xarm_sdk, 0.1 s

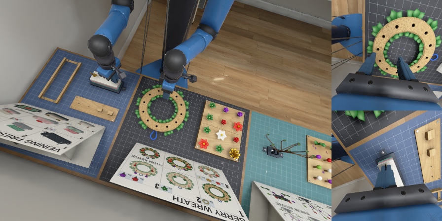R 446 -60 77, 0 1 -100, 100 0 0, 3. L 368 193 98, 0 0 -100, 98 22 0, 60. Base. Camera 693 300 758, -33 -9 -94, -50 86 9
right.set_servo_cartesian([445.8, -60.3, 77.4, 180.0, -0.3, 89.8])
right.set_gripper_position(26)
left.set_servo_cartesian([367.5, 193.1, 98.2, 179.9, 0.2, 102.7])
left.set_gripper_position(540)
base.move(0.0, 0.0, 0.0)

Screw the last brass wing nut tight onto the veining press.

right.set_servo_cartesian([439.7, -72.1, 78.1, 180.0, -0.3, 92.3])
right.set_gripper_position(342)
left.set_servo_cartesian([367.7, 193.1, 98.1, 179.9, 0.2, 102.7])
base.move(-0.1, 0.2, 0.0)
